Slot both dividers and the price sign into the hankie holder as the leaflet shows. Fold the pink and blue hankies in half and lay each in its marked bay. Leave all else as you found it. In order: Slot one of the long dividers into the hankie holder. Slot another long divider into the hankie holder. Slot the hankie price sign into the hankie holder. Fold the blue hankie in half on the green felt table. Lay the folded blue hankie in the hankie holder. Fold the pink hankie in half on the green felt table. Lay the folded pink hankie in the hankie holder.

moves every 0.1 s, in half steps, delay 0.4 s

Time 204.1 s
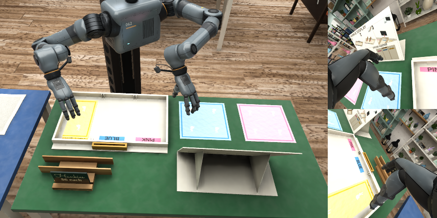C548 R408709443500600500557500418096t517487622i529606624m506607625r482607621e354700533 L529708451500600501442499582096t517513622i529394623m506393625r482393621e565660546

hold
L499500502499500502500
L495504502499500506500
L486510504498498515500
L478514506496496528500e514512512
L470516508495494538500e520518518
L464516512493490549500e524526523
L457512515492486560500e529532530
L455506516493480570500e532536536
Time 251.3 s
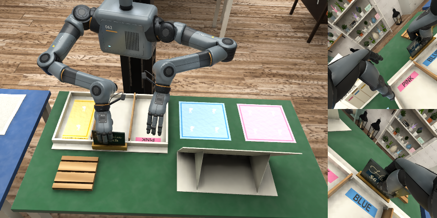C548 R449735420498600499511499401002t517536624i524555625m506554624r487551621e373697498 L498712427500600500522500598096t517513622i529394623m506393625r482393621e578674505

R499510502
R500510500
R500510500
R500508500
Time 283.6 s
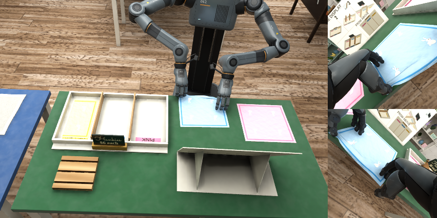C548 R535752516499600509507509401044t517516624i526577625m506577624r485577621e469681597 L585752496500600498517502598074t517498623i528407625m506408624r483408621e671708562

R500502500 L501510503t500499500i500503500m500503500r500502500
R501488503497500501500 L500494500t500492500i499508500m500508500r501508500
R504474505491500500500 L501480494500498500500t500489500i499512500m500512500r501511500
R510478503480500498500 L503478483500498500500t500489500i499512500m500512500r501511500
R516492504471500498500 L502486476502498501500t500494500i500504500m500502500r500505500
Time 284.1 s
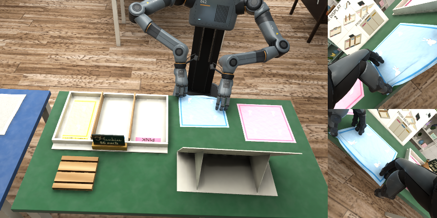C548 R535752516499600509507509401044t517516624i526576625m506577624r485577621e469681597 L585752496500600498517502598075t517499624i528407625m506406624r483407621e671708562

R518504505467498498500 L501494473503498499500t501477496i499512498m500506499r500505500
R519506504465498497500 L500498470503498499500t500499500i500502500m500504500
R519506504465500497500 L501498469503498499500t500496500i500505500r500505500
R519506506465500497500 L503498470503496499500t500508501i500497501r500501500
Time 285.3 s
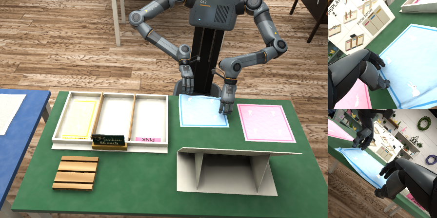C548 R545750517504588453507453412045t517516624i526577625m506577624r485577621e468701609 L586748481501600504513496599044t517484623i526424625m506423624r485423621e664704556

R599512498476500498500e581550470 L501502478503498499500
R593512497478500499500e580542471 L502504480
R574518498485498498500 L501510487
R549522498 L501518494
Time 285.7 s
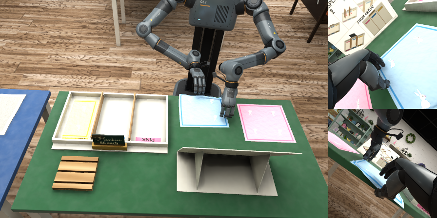C548 R564752516505576435506435424045t517516624i526577625m506577624r485577621e481715605 L587748476501600507511493599044t517484623i526423625m506423624r485423621e661703554

R523516499
R506506501500500500500 L499504502
hold
L500500500
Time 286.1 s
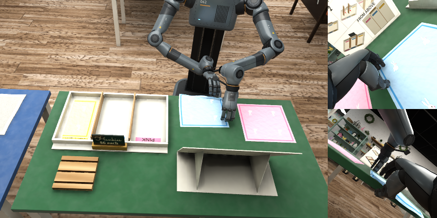C548 R583755515505565424505424435045t517516624i526577625m506577624r485577621e497725599 L587750472501600508510492599044t517484623i526423625m506423624r485423621e658703553

hold
R500506496
R499510493
R500514496
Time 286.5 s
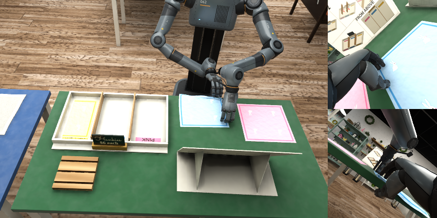C548 R586757515506565424505424436045t517516624i526577625m506577624r485577621e500726598 L587751472501600508510492599044t517484623i526423625m506423624r485423621e657703553

R499514497
R500512500
R500508500i500499500
hold
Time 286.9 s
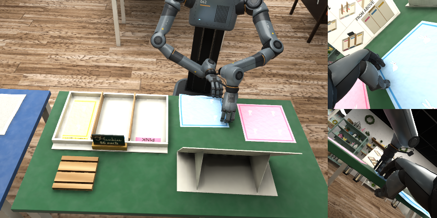C548 R586759514506565424505424436045t517516624i526577625m506577624r485577621e501726598 L587751472501600508510492599044t517484623i526423625m506423624r485423621e657703553

hold
Ri500497500m500498501
hold
hold
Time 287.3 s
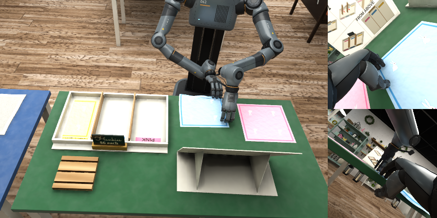C548 R586760514506564424505423436046t517516624i526579625m506578624r485577621e501727598 L587751472501600508510492599044t517484623i526423625m506423624r485423621e657703553

Ri500497499m500497500 L500504500
Ri500496499 L501510498
L501516498
Rm500497500 L500516500
L500512500
Ri500496500 L502510501
Rm500496500 Li500498500
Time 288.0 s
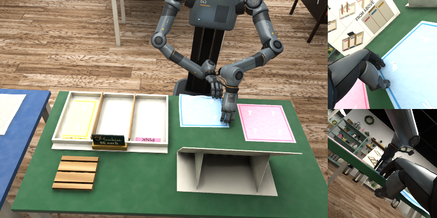C548 R586760514506564423505423436045t517516624i526578624m506578625r485577621e501727598 L587751472501600507510493599043t517484623i526424625m506423624r485423621e657703553

L502508501
L501506498i500497500
Rm500496499 L499506493
L496506486i500497501
L495506481503502499500
L495506476
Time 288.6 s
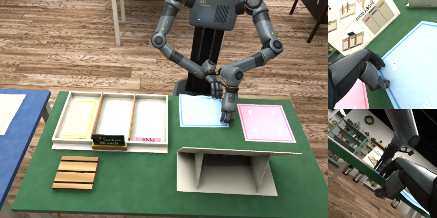C548 R586760514506564423505423436045t517516624i526577625m506578625r485577621e502727598 L587751472501600507510493599044t517484623i526424624m506423624r485423621e657704553

L495506476502502501500i500495501
L497506477500504500500
Rm500496499 L497506477i501493501
L496506479
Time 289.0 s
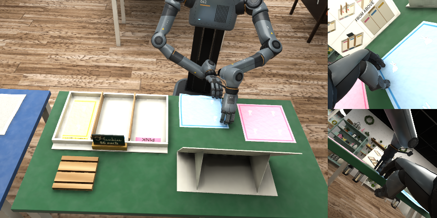C548 R586760514506564423505423436045t517516624i526577625m506578625r485577621e502727598 L586751469501600508511492599043t517484623i526426624m506423624r485423621e655703552

Li501493500
hold
Rm500495499
hold
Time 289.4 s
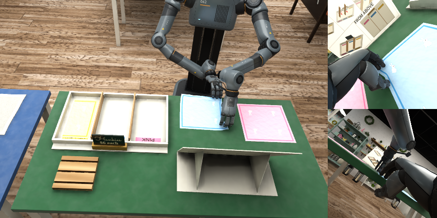C548 R586760514506564423505423436045t517516624i526577625m506578625r485577621e502727598 L585751465501600507513493599043t517484623i526425625m506423624r485423621e652702551

R498504499 L501500498
R493488501 L501486498
R480470503504500500500 L501472503
R449466506509500500500i500499500m500499500 L500470516i500502500
R420472508513500501500i500502500m500503501e426466523 L500478530i500504500
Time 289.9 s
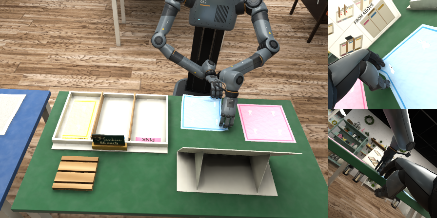C548 R586760514506564423505423436045t517516624i526577625m506577625r485577621e502727598 L585751464501600507513493599044t517484623i526423625m506423624r485423621e651702551

R403478505518502501500i500503500m500504501e416454527 L499486538i500504500
R401480502524502502500e420446529 L501490544
R406482500530500503500e425440527 L502496554503500499500
R413484500535500503500e434434520 L503496561i500501500
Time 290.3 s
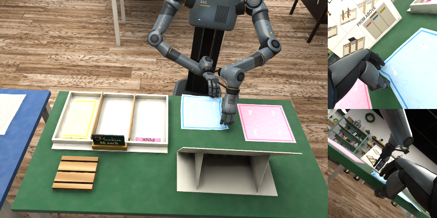C548 R579755515506568427506427432041t517516624i526574624m506573624r485577621e495725600 L585747466501600508513492599046t517484623i527420625m506423624r485423621e652701550

R419484498535500503500e444430514 L502498563500498500500
R429486497537500504500e455430507 L501498560
R447488493535502503500e468436496 L499500555503498499500
R465492492533502502500 L501502548
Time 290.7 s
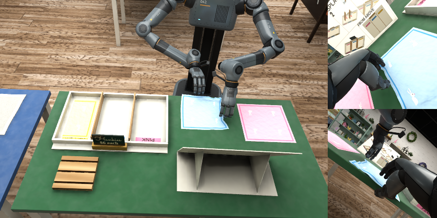C548 R558751516505581441506441419044t517516624i526577625m506577625r485577621e478713606 L585745476501600508513492599044t517484623i526422625m506423624r485423621e658702553

R479494488533500502500 L502504545
R488494489533500502500 L502502542
R491494488532500504500 L501502539
R491494488530500503500 L500502541
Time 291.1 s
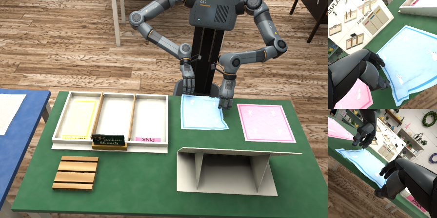C548 R544749515503593464507464407044t517516624i526577625m506577625r485577621e469699607 L585744489501600508511491599044t517484623i526423625m506423624r485423621e664705557

R491494488531502501500 L500502541500498500500e514500508
R491494488530502503500 L499502538e512500507
R494494490524500502500 L500502532
R497496494518500501500 L501502523503500499500
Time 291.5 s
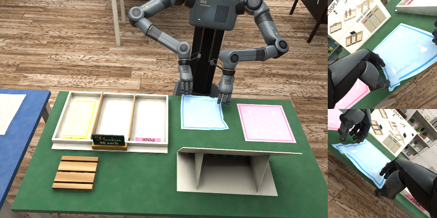C548 R541748514501599487508487401044t517516624i526577625m506577625r485577621e468690601 L585745498501600509511491599044t517483623i526423625m506423624r485423621e668707560

L500500512
R498498499
R500500500500500500500
R500500500
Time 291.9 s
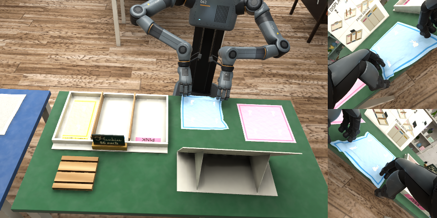C548 R540746512500600507508507401044t517516624i526577625m506577625r485577621e471683595 L585745506501600509510491599044t517484623i526423625m506423624r485423621e671707562

R500502500 L500502500
R499510502 L500510500
R496518503e500500500 L499520497499500502500
R497522501 L499524497
R497518501 L499520497
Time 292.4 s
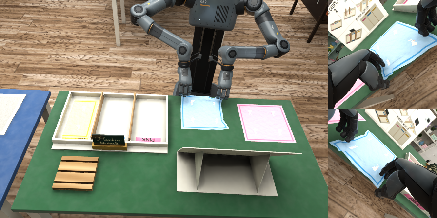C548 R539746512499600509507509401044t517516624i526577625m506577625r485577621e472682594 L585745506502600509510490599044t517483623i526423625m506423624r485423621e671707562

R499512502 L500512500
hold
hold
hold
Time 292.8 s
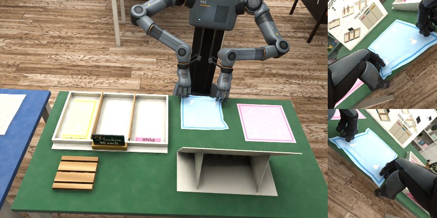C548 R539750512499600509507509401044t517516624i526577625m506577625r485577621e472683594 L585749506501600509510491599044t517483623i526423625m506423624r485423621e671709563

hold
R500504500 L500504500
R500508500 L500508500
R502508501 L500508500
R502506501 L500506500
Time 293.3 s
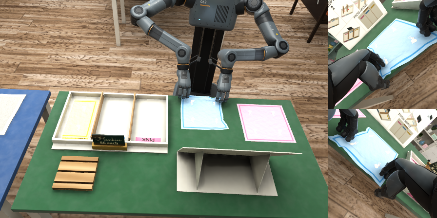C548 R539751512499600509507509401044t517516624i526577625m506577625r485577621e472684594 L585750506501600509510491599044t517483623i526423625m506423624r485423621e671709563

hold
Li500499500
R501504503 L500504504
R500504504 L500504512
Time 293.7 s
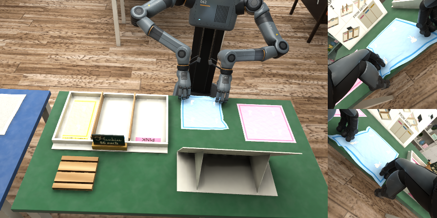C548 R539752512499600509507509401044t517516624i526577624m506577625r485577621e472684594 L585751506501600509510491599043t517483623i526424625m506423624r485423621e671710563

R501504507 L500504516
R500504509 L500504516
R499504511 L502504517
R499504511 L501504519i500502500
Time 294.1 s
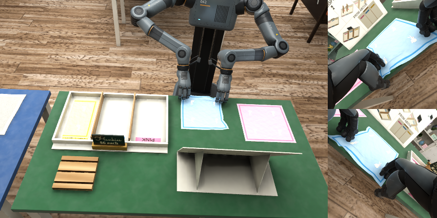C548 R539752512499600509507509401044t517516624i526577624m506577625r485577621e472685594 L585751506500600508510492599044t517484623i526422625m506423624r485423621e671710564

R499504511 L501504519
R500504509i500498501 L501504519i500503500
R500504509 L501504519
R500504509 L500504516i500503500
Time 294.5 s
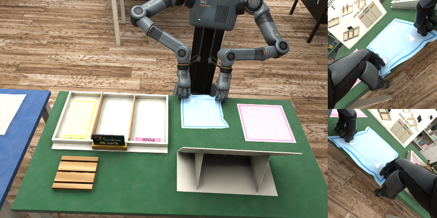C548 R539752514499600508507509401045t517516624i526578625m506577625r485577621e471685595 L585751510500600508510492599045t517484623i526421625m506423624r485423621e672710565

Ri500496500 L501504510
Li500503499
Ri500495499
Li500503500
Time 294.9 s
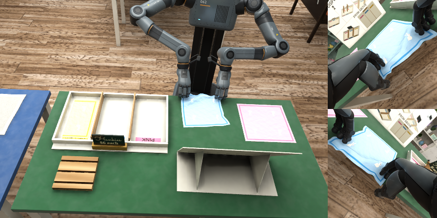C548 R539752515499600508507508401046t517516624i526579625m506577625r485577621e471685596 L585751513500600508510492599044t517484623i526422625m506423624r485423621e673711566

hold
hold
Li500501500
hold
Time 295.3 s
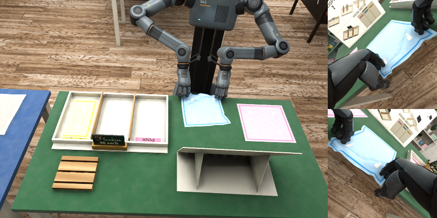C548 R539752516499600508507508401044t517516624i526577625m506577625r485577621e470685596 L585752514501600509510491599043t517484623i526424624m506423624r485423621e673711566

hold
Li500501500
Ri500499500 Li500500501
R499504502494500499500 L502504501494500499500
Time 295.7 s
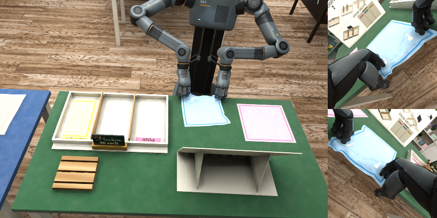C548 R539752516499600509507509401044t517516624i526576625m506577625r485577621e470685596 L585752514501600509510491599043t517484623i526424625m506423624r485423621e673711566

R500502504482500499500 L501502503481500501500
R498502508471500498500i500500499 L501502507470500504500i500499499
R499504506464500498500i500501500 L501504507464500503500
R501508507461500496500i500502500 L501506507461500504500
R502510505461500496500 L499510506461500504500i500499500
R500512504461500496500 L498512503463500505500
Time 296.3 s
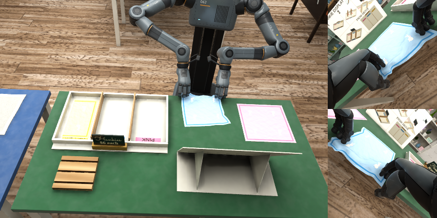C548 R539752516500600500507500400043t517516624i526575625m506577625r485577621e469686598 L585752514500600499510501599043t517484623i526424625m506423624r485423621e674712567

R501512503461500496500 L499512502463500505500e507512520
R501514503461500496500 L499512502460500505500e504512518
R503512499461500496500e510546535 L500512500460500505500e500514516
R500514496461500496500 L499514497461500504500e497516514
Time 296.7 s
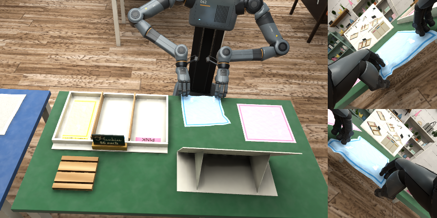C548 R539754516502596472507472404044t517516624i526577624m506577625r485577621e467695607 L585753514498596471510529595044t517484623i526424624m506423624r485423621e677715573

R499512493461500496500 L498512492461500504500e492514510
R500514491463498497500 L500512488463500505500e488512505
R501512487465498497500 L499510486466500504500
R501510487474500497500 L499508486476500502500
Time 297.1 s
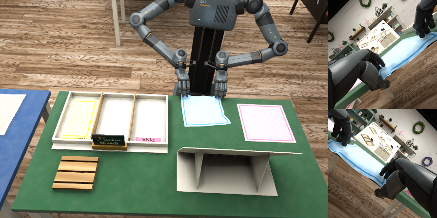C548 R540756516504584446506446416044t517516624i526577624m506577625r485577621e468705616 L585755514495584446508555583044t517484623i526423624m506423624r485423621e678718577

R500504488487500499500 L499504486487500502500
R500500491 L500500488
hold
hold
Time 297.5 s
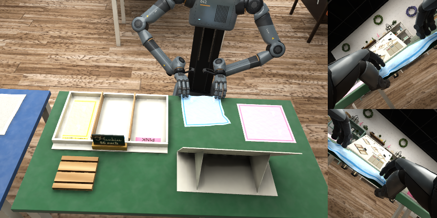C548 R539758513506567426505426433044t517516624i526577624m506577625r485577621e472713619 L584757510493567426507575566044t517484623i526423624m506423624r485423621e676721578

hold
R500498500t500506500i500496500m500495500r500495500 L501498503t500495500i500504500m500505500r500505500
R501494503 L501494503
R501492503i500496500m500495500r500495500 L501494503i500504500r500506500
R501494503t500505500i500496500m500495500r500495500 L499494502t500496500i500504500m500504500r501506500
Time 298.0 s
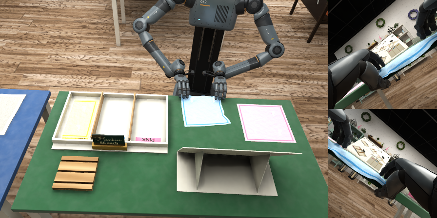C548 R540758511506564424505424436044t517516624i526577624m506577625r485577621e473715619 L584757508492564424506577564044t517484623i526423624m506423624r485423621e674722578

R501494503t500505500i500496500m500495500r500495500 L498494503i500504500m500504500r501506500
R501494503t500505500i500496500m500495500r500495500 L500494504t500496500i500504500m500504500r501506500
R501494503t500505500i500496501m500495500r500495500 L501494503t500496500i500504500m500504500r501506500
R500494504t500505500i500496501m500495500r500495500 L501494503t500496500i500504500m500504500r501506500
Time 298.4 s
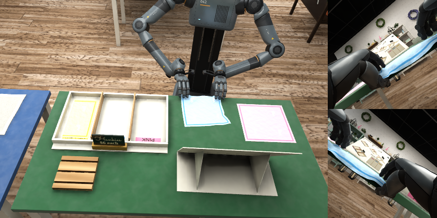C548 R540757511506565424505424436035t517521624i526573624m506572625r485572621e473715619 L584757509492564424506577564035t517479623i526427624m506428624r485428621e675721578

R500494504t500505500i500495500m500495500r500495500 L499492502t500496500i500504500m500504500r501506500
R501494503t500505500i499493500m500495500r500495500 L498494503t500496500i500504500m500504500r501506500
R501494503t500505500i499493500m500494500r500495500 L500494504t500496500i500504500m500504500r501506500
R501494503t500505500i499493500m500494500r500495500 L501494503t500496500i500504500m500504500r501506499
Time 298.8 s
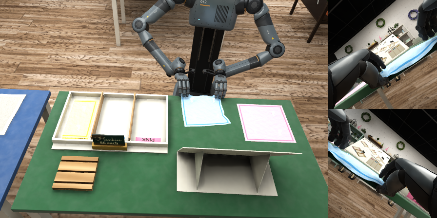C548 R540756512506565424505424436022t517528624i525567625m506565625r486565621e473714619 L584755509492564424506577564025t517474624i525433624m506433624r486437621e675721578

R501492503t500506500i499493500m500494500r500495500 L501494503t500495500i500504500m500505500r501506499
R501492503t500506499i499493499m500494499r500495500 L499494502t500495500i500504500m500505500r501506500
Rt500506499i499494499r500495500 L499496502t500495500i500504500m500505500
Rt500505500i499493499m500494500r500494500 Lt500495500i500505500m500505500r500504500
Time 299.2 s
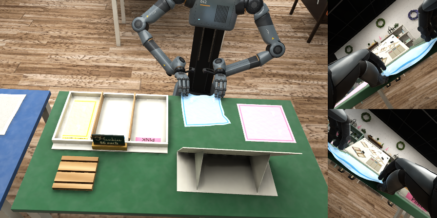C548 R540755513506565424505424436009t517534624i525560625m506558625r486559621e472714620 L584754510493564424506577564015t517470624i525438624m506438624r487444621e675721578

Rt500504500r501494500 Lt500495500i500505500m500505500
R500498500t500504499i500496499m500498499 L500496500t500495500i500505500m500505500
R501486498504500500500t501510497i499493498m500496498 L499486497503500499500t500495500i500505500m500505500
R501474494506500501500t501515496i499491497m500495497 L498474495507500499500t500494500i499506499m500505500
